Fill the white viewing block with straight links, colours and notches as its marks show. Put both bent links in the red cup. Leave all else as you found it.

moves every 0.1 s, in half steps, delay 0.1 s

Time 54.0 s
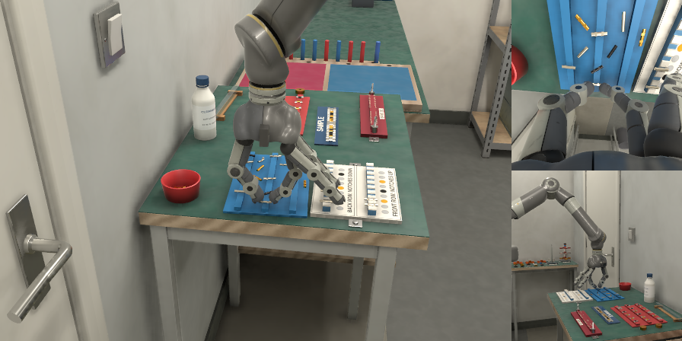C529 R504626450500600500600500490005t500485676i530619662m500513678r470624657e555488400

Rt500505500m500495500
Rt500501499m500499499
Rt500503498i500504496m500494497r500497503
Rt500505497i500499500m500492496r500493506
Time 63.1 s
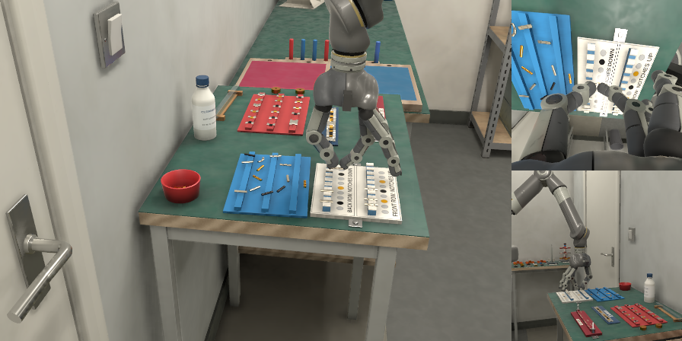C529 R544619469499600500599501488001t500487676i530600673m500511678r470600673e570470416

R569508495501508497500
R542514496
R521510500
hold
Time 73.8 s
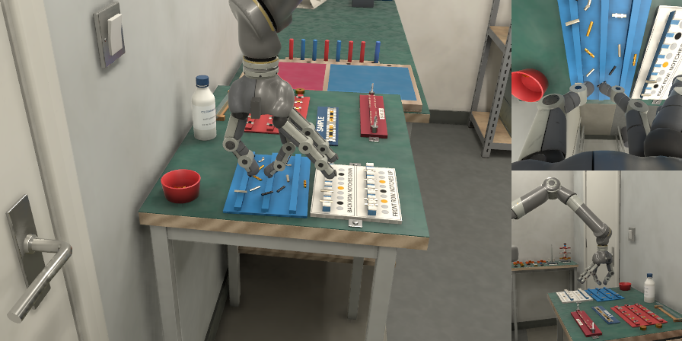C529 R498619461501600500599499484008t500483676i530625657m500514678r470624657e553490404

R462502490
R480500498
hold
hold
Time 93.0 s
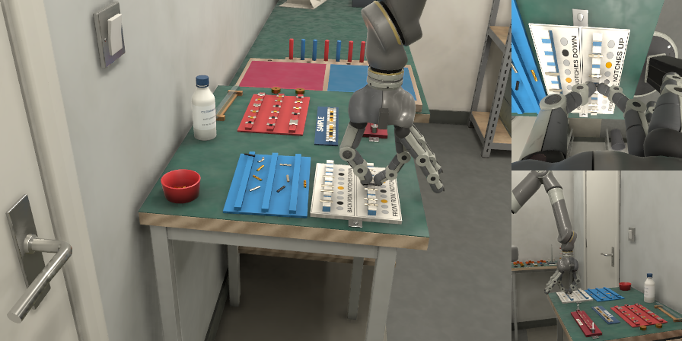C529 R554624462500600500599500484003t500485676i530617663m500512678r470615665e571469417

Ri500507494r500510492
hold
hold
R498492501
R495478503
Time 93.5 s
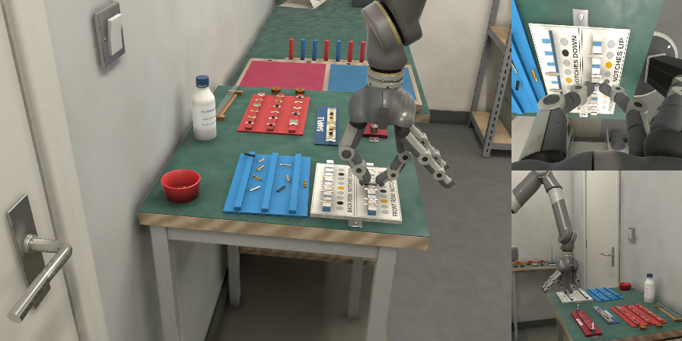C529 R554624463500600500599500484007t500483676i530625657m500514678r470625657e571469417

R479474512500502500500
R455480526500506500500
R433488539500510500500
R420496546500512500500
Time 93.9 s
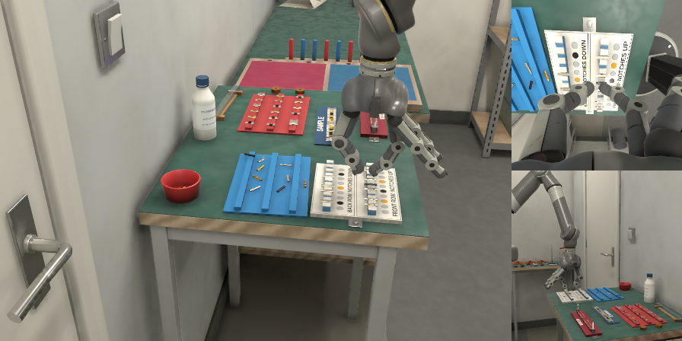C529 R547619467500600500598500481008t500483676i530625657m500514678r470625657e569471414

R415500549500512500500
R414500550498512501500
R414500550499512503500
R414500550501512502500e466548522
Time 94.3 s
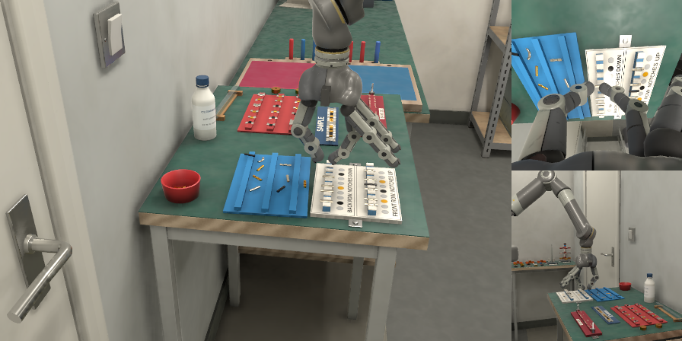C529 R528619477501600499596499472008t500483676i530625657m500514678r470625657e559482416

R414500550501512502500
R414500550501512502500
R419500547501512502500
R426500543501510502500
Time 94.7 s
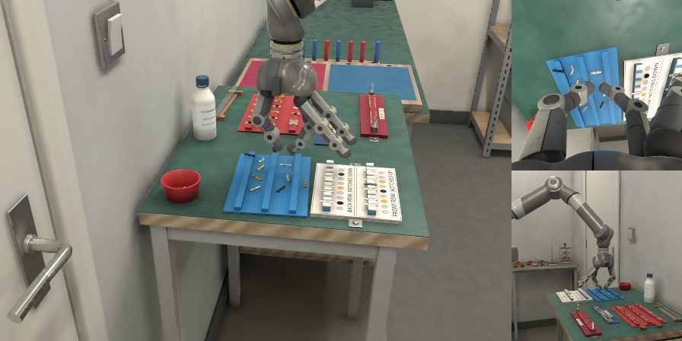C529 R509619488501600500593499463008t500483676i530624657m500514678r470625657e552494422

R439500535501508502500
R457502525501506502500
R474502515
hold
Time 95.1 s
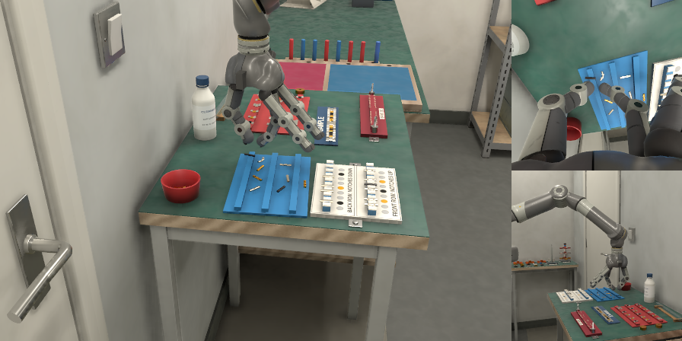C529 R497620495501600500591499458008t500483676i530624657m500514678r470625657e548503426

hold
R500498500
hold
R500508500
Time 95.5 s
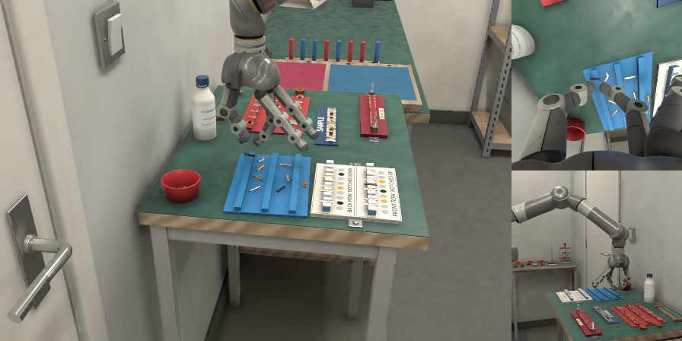C529 R497619496500600500591500458008t500483676i530624657m500514678r470625657e548503426

R500520500
R500526500
R500524500
R500518500
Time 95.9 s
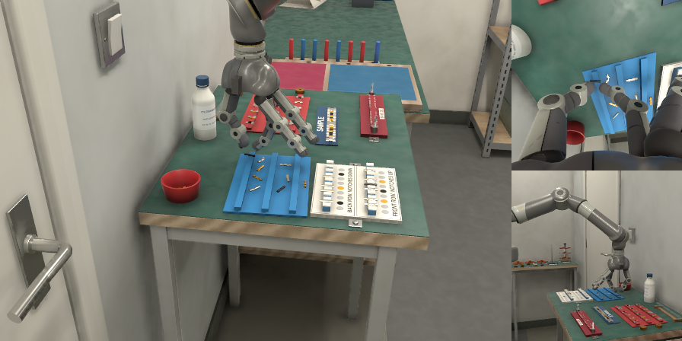C529 R497624496501600500591500458008t500483676i530624657m500514678r470625657e547505427

R500512500
R499506498
hold
R500500500
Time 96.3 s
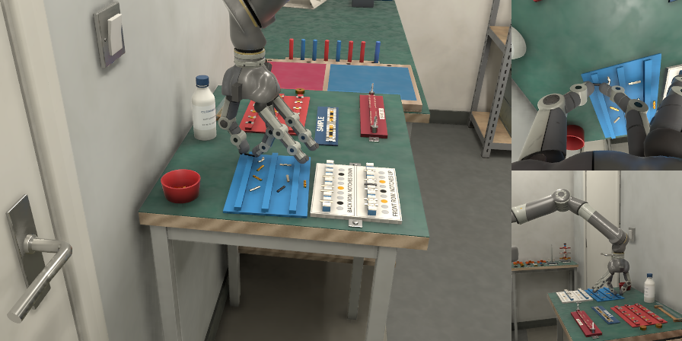C529 R497626496500600500591500458008t500483676i530624657m500514678r470625657e547506427

hold
hold
Rt500505500m500495500
hold
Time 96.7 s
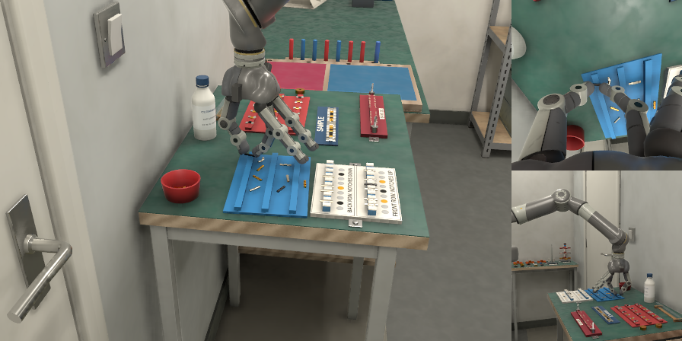C529 R497626496500600500591500458006t500484676i530624657m500514678r470625657e547506427

Rt500505500m500494500
Rt500505500m500495500
Rt500502499m500495498r500499501
Rt500504498i500496504m500492496r500495504
Ri500493506r500492507
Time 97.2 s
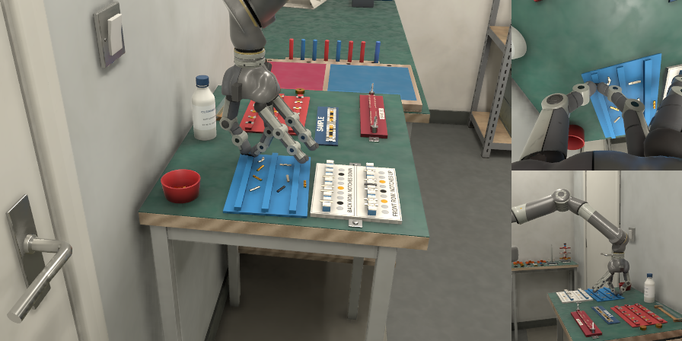C529 R497626496500600500591500458000t500487677i530624657m500510679r470625657e547506427

Ri500491507r500492506
Ri500492506r500492506
Ri500496503r500492506
Rr500492505
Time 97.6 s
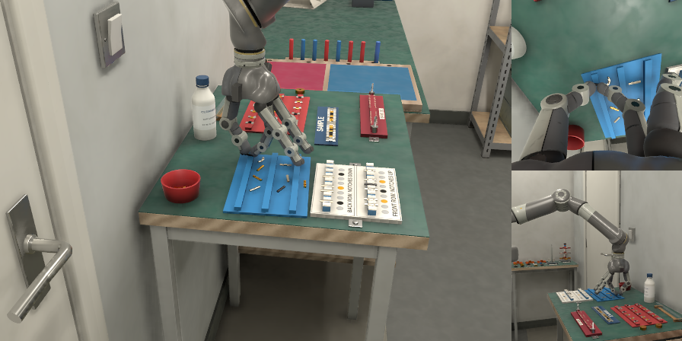C529 R497626496500600500591500458000t500486676i530610669m500510678r470614665e547506427

R500492500i500502499r500492505
R501476497
R513468483500498500500i500501499r500494503
R533470462500492500500
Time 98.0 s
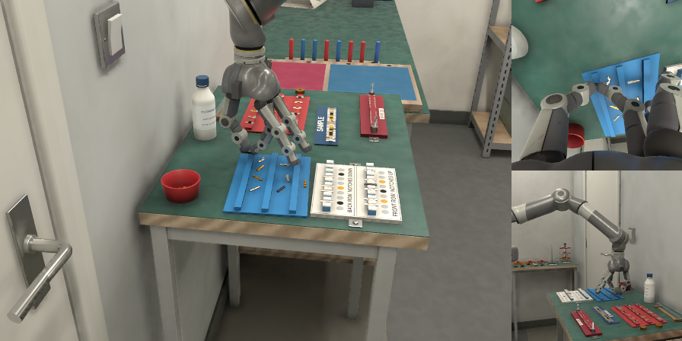C529 R497623495500600500591500458000t500486676i530611668m500510678r470606671e548503425

R550480443500488500500i500499500r500495503
R560490428500486500500i500497502
R566498422500486500500i500496503
R566500422499486498500i500495503
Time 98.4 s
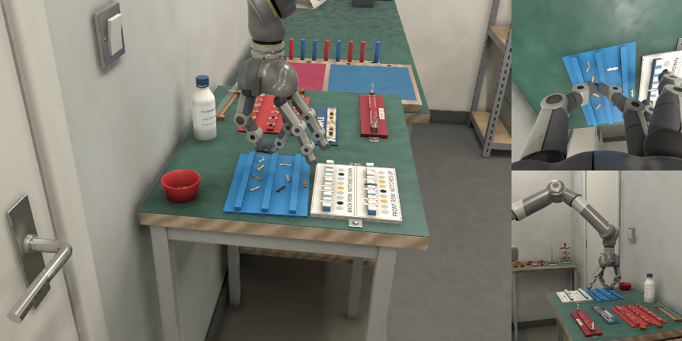C529 R508619482499600500594501467000t500486676i530609669m500510678r470601674e554489415

R566500422499486498500i500499501
R566500422499486498500
R565500425499486498500
R560502433499486498500i500503498e535458477
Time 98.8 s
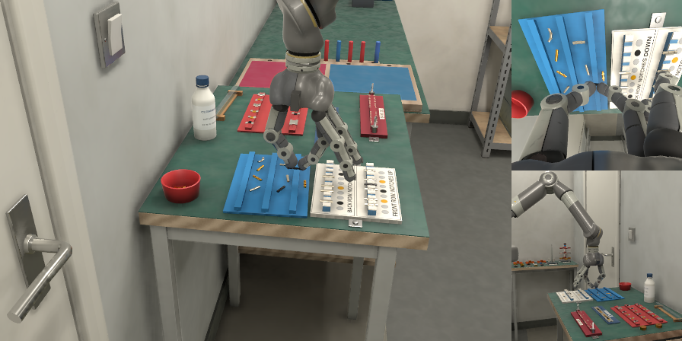C529 R523619465499600500597501477000t500486676i530608671m500510678r470600674e562477407

R547508445499490498500e526470485
R532512463499494498500e513488490
R517512481499496498500e504498495
R505506493
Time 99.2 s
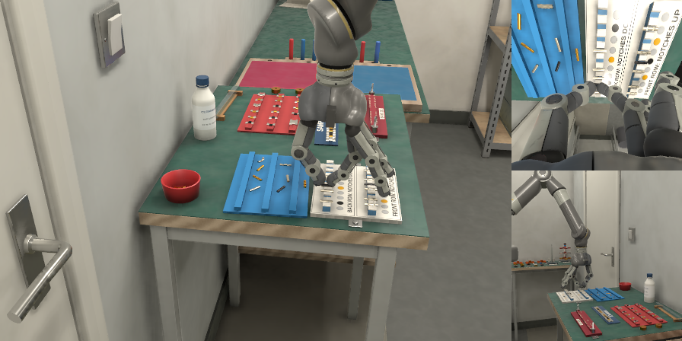C529 R532621454499600500599501484000t500486676i530610669m500510678r470600674e566473405

R502502499
hold
hold
R498508497
R498514492
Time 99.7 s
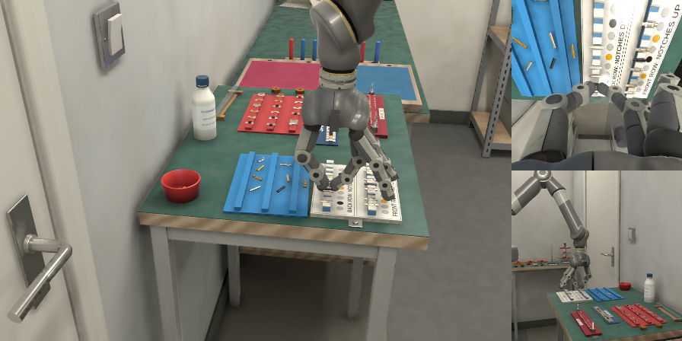C529 R533622454500600500599500484000t500486676i530610669m500510678r470600674e566474405

R499514494
R501508497
hold
R500502500
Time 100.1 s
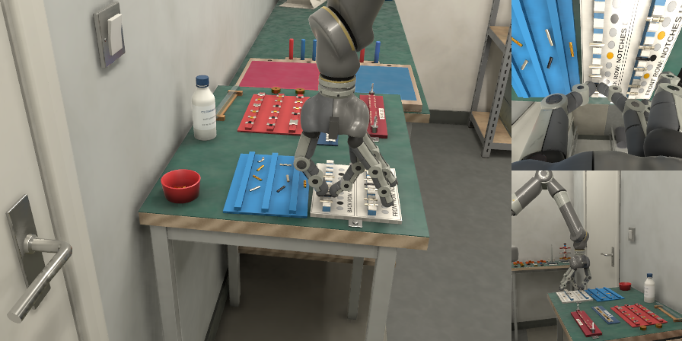C529 R532624453500600500599500484000t500486676i530610669m500510678r470600674e565475405

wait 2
Ri500501499
Rt500503498i500504497m500495497r500506496
Rt500500499i500505496m500500499r500515490
R500500500t500497500i500514489m500504500r500518488
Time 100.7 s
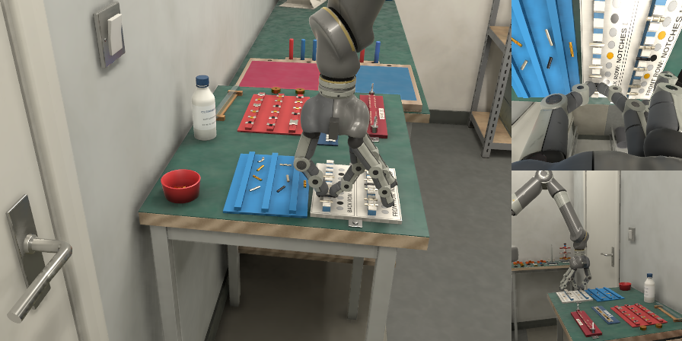C529 R532624453500600500599500484001t500486676i530610669m500510678r470606670e565475405

Rt500497500m500505500r500519487
Rr500511492
Rm500502500r500506495
Ri500503497r500502498
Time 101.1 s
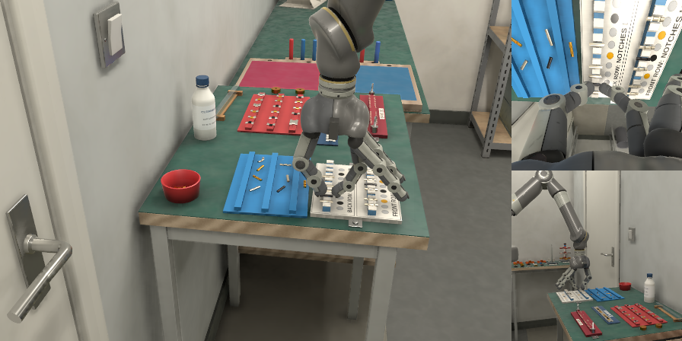C529 R532624453500600500599500484008t500483676i530622659m500515678r470624657e565475405

hold
Ri500502498r500503497
R500498500i500504496
R499486503500498500500i500504496
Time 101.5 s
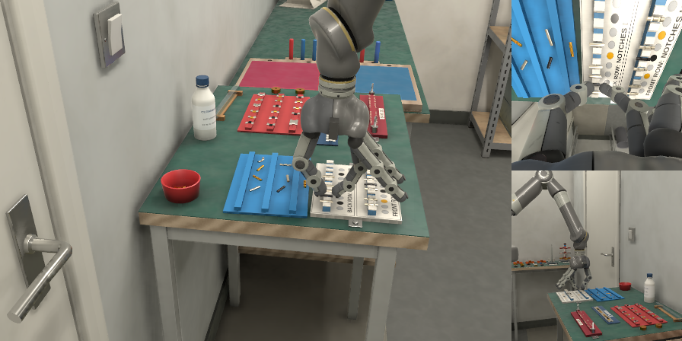C529 R532624453500600500599500484008t500483676i530622660m500515678r470621660e565475405

R497474506500494500500r500505496
R495478507500482500500i500504496
R494488510500470500500i500503497r500502498
R494496513500464500500
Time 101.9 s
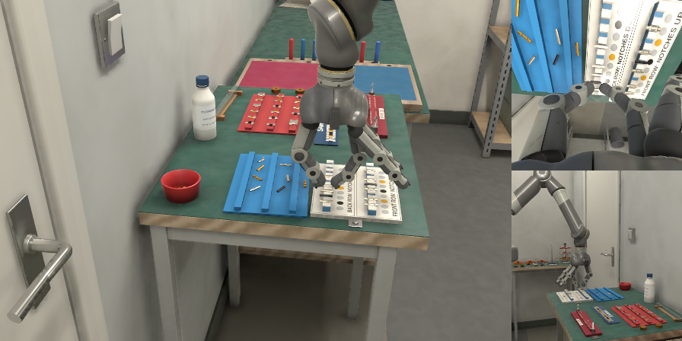C529 R532620454500600500600500497008t500483676i530622660m500515678r470625657e567473406

R492496514500462500500
R494496513500462500500
R494498513500464500500i500503497
R494498513500464500500
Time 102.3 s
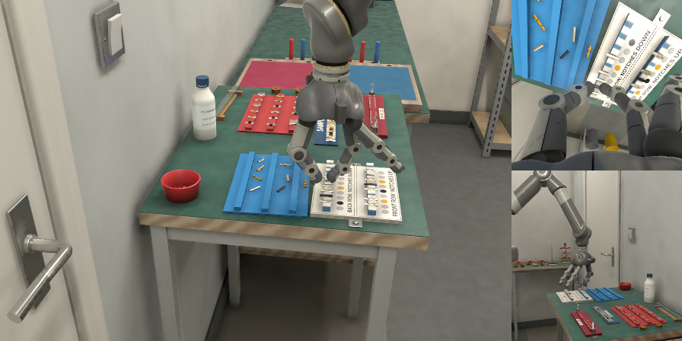C529 R530620457500600500597500526008t500483676i530621661m500515678r470625657e568472411

R494498513500464500500
R494498513500464500500i500503497
R494500513500464500500
R493500511500464500500i500503497
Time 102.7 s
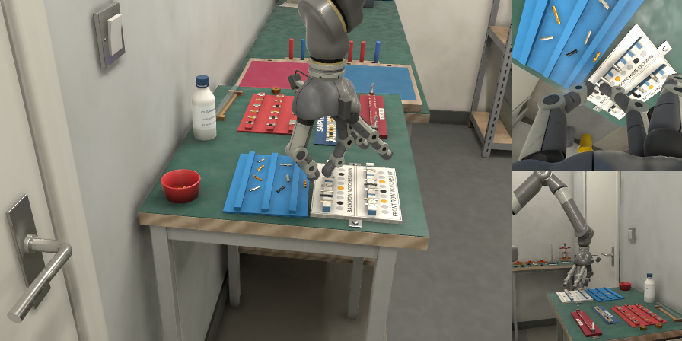C529 R529619460500600500585500552008t500483676i530619662m500515678r470625657e568472415

R494500513501464502500i500503497
R494500513501464502500i500503497
R494500513500464500500i500503497
R494500513500464500500i500503497
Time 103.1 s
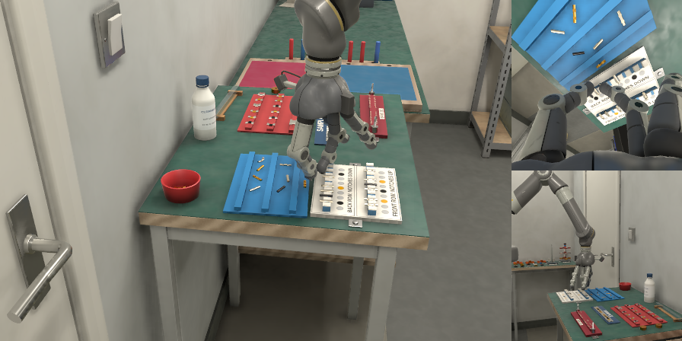C529 R527619463500600500567500574008t500483676i530617664m500515678r470625657e569472419

R493500511500464500500i500504496
R494500513500464500500e504500528
R494502513500464500500i500506495
R494502513500464500500
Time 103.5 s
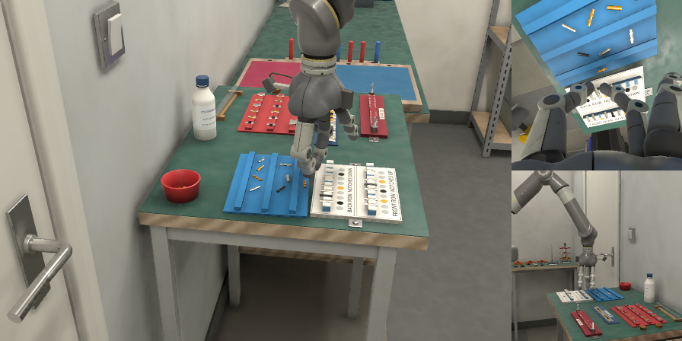C529 R525620466500600500544500590008t500483676i530616665m500515678r470625657e570472425

R494502513500464500500
R493502511500464500500i500505496
R494502513500466500500i500505496
R494506513500470500500i500505496
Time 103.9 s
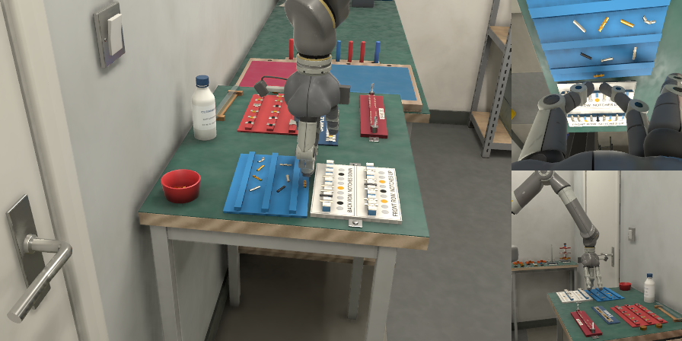C529 R524620469500600500518500598008t500483676i530620661m500515678r470625657e570473429

R494510510500478500500i500504496
R497506506500488500500i500503497
R498502501
hold
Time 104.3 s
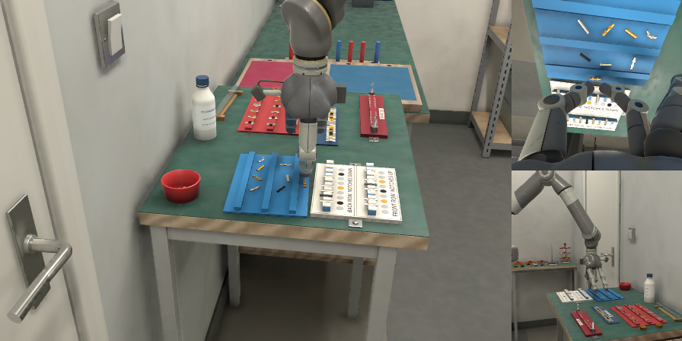C529 R523621470500600500507500600008t500483676i530624657m500515678r470625657e570474431

hold
R500512500
R500524500
R500526500
R501520502
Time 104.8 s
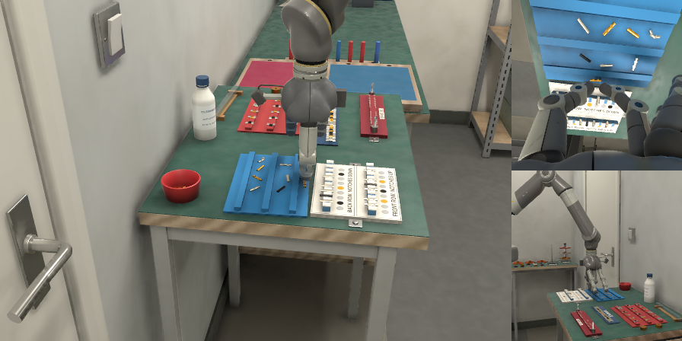C529 R523625470500600500507500600008t500483676i530625657m500515678r470625657e568476433

R503514501
R500510500
hold
hold
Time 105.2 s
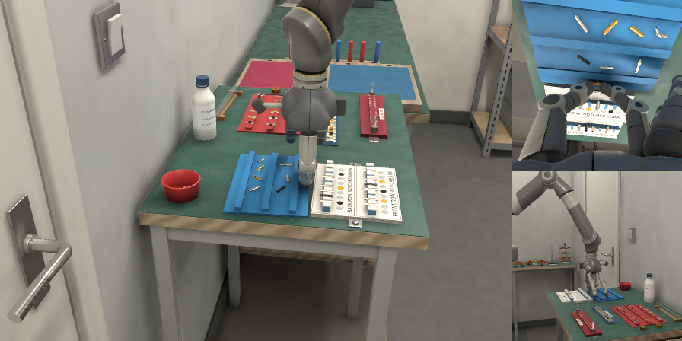C529 R523628470500600500507500600008t500483676i530625657m500515678r470625657e566478433

hold
hold
R500500500t500505500m500496500
Rm500495500
Rt500505500m500495500
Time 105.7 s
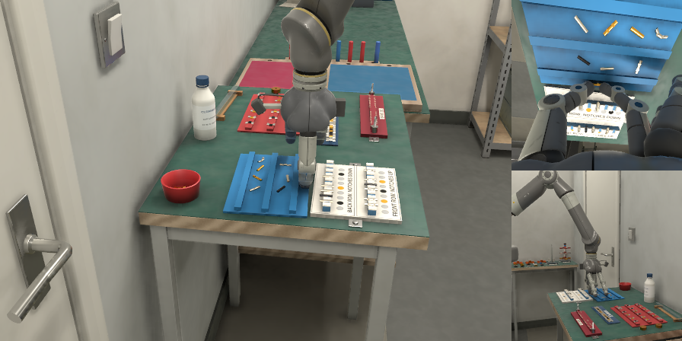C529 R523628470500600500507500600005t500485676i530625657m500513678r470625657e567478433

Rt500505500m500495500
Rt500502499m500497499
Rt500504498i500495504m500493497r500495504
Rt500505497i500493506m500492496r500493506
Ri500493506r500493506
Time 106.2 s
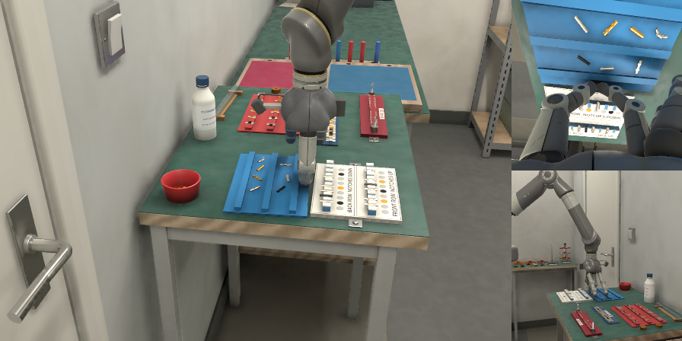C529 R523628470500600500507500600000t500487676i530622659m500511679r470622659e567478433

Ri500492506r500492506
Ri500492506r500492506
Ri500492506r500492506
R500498500i500492505r500492505
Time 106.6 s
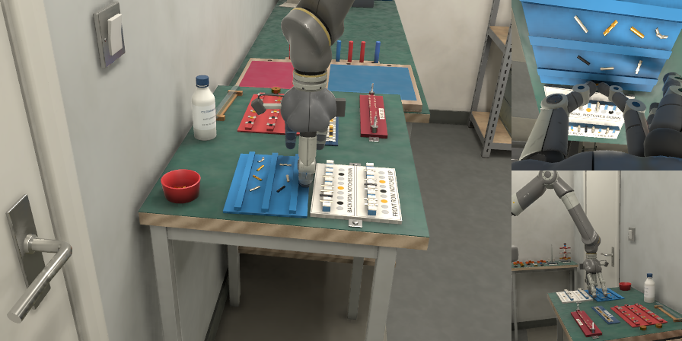C529 R523628470500600500507500600001t500487676i530613666m500511679r470613666e567478433

R500484500500502500500i500492505r500494504
R502470499500506500500
R505468497500518500500i500494503r500496502
R510476494500530500500
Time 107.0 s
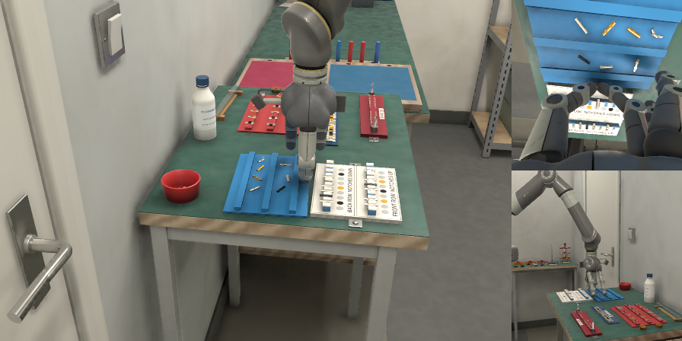C529 R523624470500600500511500599001t500487676i530604672m500511679r470606671e569475431

R516482491500536500500
R520488491500538500500i500499501r500497501
R522490490500536500500
R523494489499536498500
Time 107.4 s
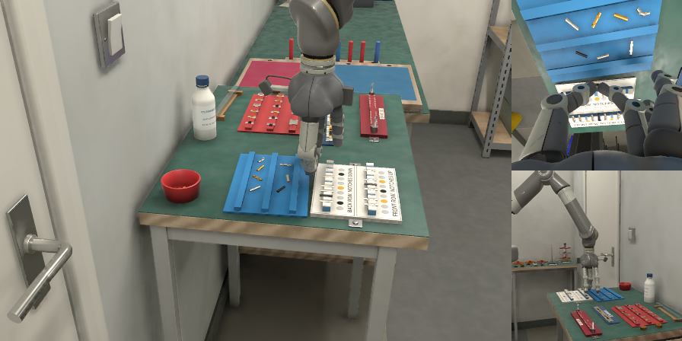C529 R527620468499600500538500593001t500487676i530601673m500511679r470601673e571471426

R525498488499536498500
R525498488500536500500
R525498488500536500500
R523500489500536500500
